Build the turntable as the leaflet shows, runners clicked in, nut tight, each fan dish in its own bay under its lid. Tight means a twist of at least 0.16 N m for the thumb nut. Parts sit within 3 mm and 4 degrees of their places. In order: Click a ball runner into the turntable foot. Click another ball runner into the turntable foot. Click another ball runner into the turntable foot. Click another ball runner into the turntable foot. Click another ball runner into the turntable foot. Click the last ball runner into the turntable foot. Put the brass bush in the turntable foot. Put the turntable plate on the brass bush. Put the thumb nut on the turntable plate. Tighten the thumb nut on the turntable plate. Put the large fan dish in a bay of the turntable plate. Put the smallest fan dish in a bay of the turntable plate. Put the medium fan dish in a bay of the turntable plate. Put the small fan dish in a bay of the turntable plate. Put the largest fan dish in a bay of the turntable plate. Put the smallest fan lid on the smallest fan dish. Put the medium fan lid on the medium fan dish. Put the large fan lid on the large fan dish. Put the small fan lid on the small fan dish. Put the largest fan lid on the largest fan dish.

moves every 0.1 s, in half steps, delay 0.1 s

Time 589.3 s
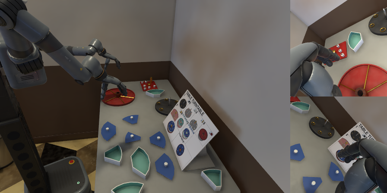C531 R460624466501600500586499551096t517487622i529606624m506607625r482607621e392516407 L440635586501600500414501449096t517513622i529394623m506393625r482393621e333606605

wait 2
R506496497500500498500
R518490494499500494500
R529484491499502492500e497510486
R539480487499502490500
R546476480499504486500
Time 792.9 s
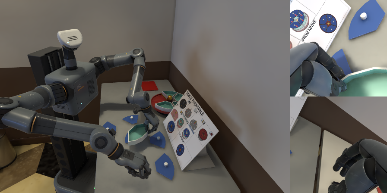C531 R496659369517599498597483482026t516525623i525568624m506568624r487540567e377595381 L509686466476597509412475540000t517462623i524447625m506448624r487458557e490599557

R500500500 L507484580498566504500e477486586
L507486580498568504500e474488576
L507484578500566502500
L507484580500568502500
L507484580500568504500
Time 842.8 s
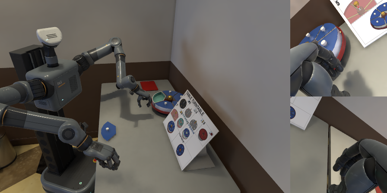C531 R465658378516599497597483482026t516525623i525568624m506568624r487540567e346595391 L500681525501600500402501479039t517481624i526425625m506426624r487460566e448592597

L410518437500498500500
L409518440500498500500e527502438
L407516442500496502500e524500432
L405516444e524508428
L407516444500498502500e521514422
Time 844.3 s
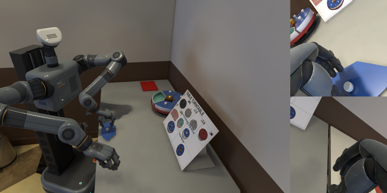C531 R465659378516599497597483482026t516525623i525568624m506568624r487540567e346595391 L441695488500600500404500472039t517481624i526425625m506426624r487460566e458603547

L500510500t500497500i500502500m500503500
L500522500t500495500i500505500m500505500
L500530500t500495500
L500532502502500500500t500495500i500505500m500505500
L498526502t500496500i500505500m500505500
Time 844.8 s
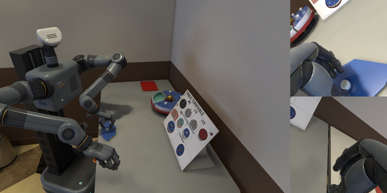C531 R465659378516599497597483482026t516525623i525568624m506568624r487540567e346595391 L441699488500600500404500472031t517477624i526429625m506430624r487460566e459606546

L498516500t500496500m500505500
L500508500t500496500i500505500m500505500
Lt500496500i500505500m500505500
Lt500495500i500505500m500505500
Lt500495500i500505500m500505500
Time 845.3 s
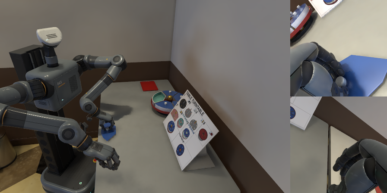C531 R465659378516599497597483482026t516525623i525568624m506568624r487540567e346595391 L441703488500600501404500472018t517471624i525436625m506437625r487460566e459609545

Lt500500499i500505500m500505500
Lt500501500i500500499m500503500
Lt501493498i500502499m500501499
Lt501487497i500503499m500502498r500500497
hold
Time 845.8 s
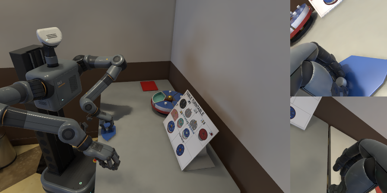C531 R465659378516599497597483482026t516525623i525568624m506568624r487540567e346595391 L441703488500600501404500472014t517471624i525439624m506442625r487460566e459608545

L500496500t501491498i500505499r500500497
L504474502r500500497
L513452507m500504498r500500497e500462524
L536442523500504498500t501491498i500506498r500500497e500448550
L559444537500508498500r500500497e501446580
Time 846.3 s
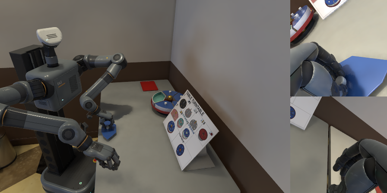C531 R465659378516599497597483482026t516525623i525568624m506568624r487540567e346595391 L442698488500600500404500472012t517468624i525438625m506441624r487460562e459605547

L580458547500510500500t501489497i499507498m500505498e496456599
L589472553500510500500t501488497r500499498e493466605
L591480556500510500500r500499498e487476603
L589480557500510500500e478476598
L589480559498512500500r500499499e472486593
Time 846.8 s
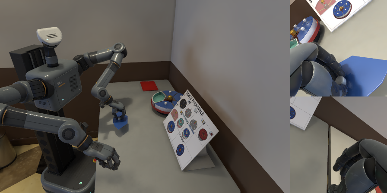C531 R466658378516599497597483482026t516525623i525568624m506568624r487540567e346595391 L463688501501600500402501480012t516468624i525439625m506441624r487459558e457594572

L587478559498512498500e467486587
L587480561500510498500
L586480563500510498500
L586478565500512500500
L580478567500512500500
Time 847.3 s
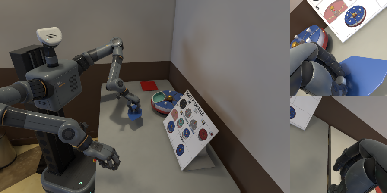C531 R465659378516599497597483482026t516525623i525568624m506568624r487540567e346595391 L487683517501600500400501491012t516467624i525439625m506441624r487458557e449591595

L580478569498512498500e462498551
L576478572498512498500e464500545
L575476576500512498500e464512549
L569478580500512500500
L563476583498512500500
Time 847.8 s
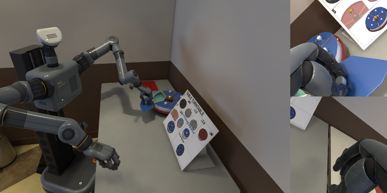C531 R465658378516599497597483482026t516525623i525568624m506568624r487540567e346595391 L508677536501600499400501503012t516467624i525439625m506441624r487458557e439593609

L562474587498514498500
L558474589500514498500
L556480590500512498500
L551496582500512500500
L544514572500512500500
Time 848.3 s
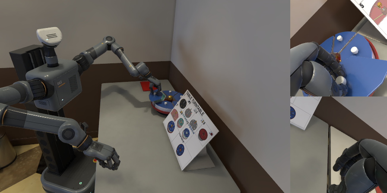C531 R465658378516599497597483482026t516525623i525568624m506568624r487540567e346595391 L525671559501600498401502515012t516467624i525439625m506441624r487458557e431594617

L528530548
L512536523
L503524508
hold
hold
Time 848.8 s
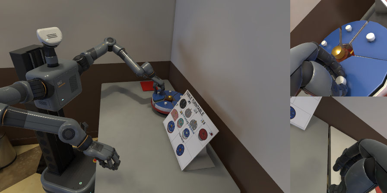C531 R465659378516599497597483482026t516525623i525568624m506568624r487540567e346595391 L532678570501600498402501520012t516467624i525439625m506441624r487458557e432596617

L498498498500502500500
hold
hold
L500510500500500496500
L498522500497500492500
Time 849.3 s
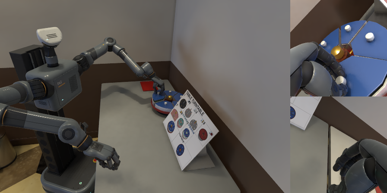C531 R465659378516599497597483482026t516525623i525568624m506568624r487540567e346595391 L531678570501600498402502521012t516467624i525439625m506441624r487458557e432596617

L496526500
L498522500
L500512500
Lt502489496i499508497
hold
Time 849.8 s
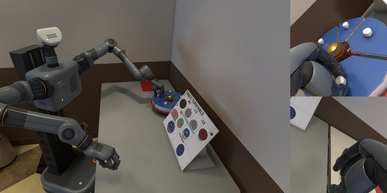C531 R465658378516599497597483482026t516525623i525568624m506568624r487540567e346595391 L531683570504600497402505521011t516468624i525439625m506441624r487458557e433599617

hold
Lt502491498i500506498m500503499
L500500500t501497500i500502500m500501500
Lt500501500i500499500m500499500
L500498500t500501500i500499500m500498500
Lt500502500i500498500m500498500
L500496500t500502500i500498500m500497500
L500484500t500505500i501495500m500493500r500501501
L498470498t500510500i501490500m500488500r500501505
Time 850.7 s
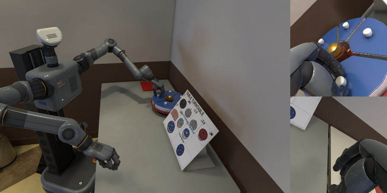C531 R465659378516599497597483482026t516525623i525568624m506568624r487540567e346595391 L531682570504600497402505521018t516471624i525436625m506438624r487458557e433599617

L496458496502500500500t500510500i501489500m500488500r500501505
L493448493502502502500i501493500r500501506
L491432489502502504500r500501505
L489418485504502504500
L489414483504504502500r500500502
